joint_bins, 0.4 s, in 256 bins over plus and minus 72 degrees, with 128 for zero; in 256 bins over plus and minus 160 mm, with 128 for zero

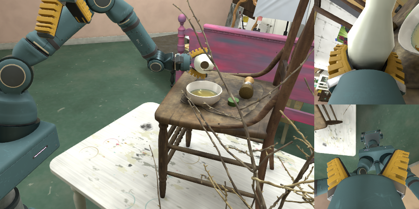R joints -51 19 -4 84 -12 92 48, 388 63 1387, 0 0 -100, 0 -100 0, 87. L joints 41 35 -13 97 137 62 -53, 575 630 1125, 97 25 0, 8 -32 -94, 68. Torso joints 189. Camera 795 -437 1557, -32 80 -50, 93 37 -1

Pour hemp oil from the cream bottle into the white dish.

128 128 128 128 128 128 128 254 127 128 127 129 129 129 122 171 128
